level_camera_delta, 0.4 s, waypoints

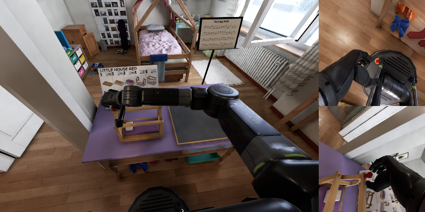R -230 429 401, -17 88 45, -95 -27 16, 36, tips 14 21 124, 21 72 126, 4 72 125, -12 74 121, -28 75 109. L -265 926 -43, 76 65 4, 62 -71 -34, 60, tips 15 -9 124, 21 -84 126, 4 -84 125, -12 -85 122, -28 -87 109. Base. Head -8 46. Camera 1436, 0 73 69, 100 0 0

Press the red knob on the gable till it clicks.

R500480499490500496500t500499500i500501501r500501500l500500500 L500500500500500500501t500500500i500500500m500500500r500500500 B500500500
